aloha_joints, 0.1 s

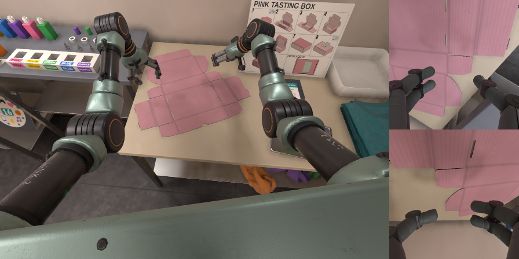R joints 49 6 52 27 -75 -111, 754 -212 100, 45 35 -82, -34 92 20, 45, tips 0 -31 130, 12 30 130, -12 30 130. L joints 52 -8 55 7 -99 -70, 678 110 116, 11 -22 -97, -20 95 -24, 60, tips 0 39 146, 12 -38 147, -12 -37 146. Torso joints 700. Base. Camera 121 -9 644, 48 -6 -87, -13 -99 0
[0.909, -0.145, 0.967, 0.120, -1.735, -1.214, 0.47, 0.000, 0.039, 0.146, 0.012, -0.038, 0.147, -0.012, -0.037, 0.146, 0.857, 0.103, 0.907, 0.469, -1.307, -1.946, 0.35, 0.000, -0.031, 0.130, 0.012, 0.030, 0.130, -0.012, 0.030, 0.130, 0.700, 0.000, 0.000, 0.000]

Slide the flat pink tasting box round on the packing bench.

[0.902, -0.144, 0.950, 0.119, -1.713, -1.218, 0.48, 0.000, 0.039, 0.146, 0.012, -0.038, 0.146, -0.012, -0.038, 0.146, 0.856, 0.103, 0.881, 0.475, -1.285, -1.963, 0.35, 0.000, -0.031, 0.129, 0.012, 0.030, 0.131, -0.012, 0.030, 0.131, 0.700, 0.000, 0.000, 0.000]
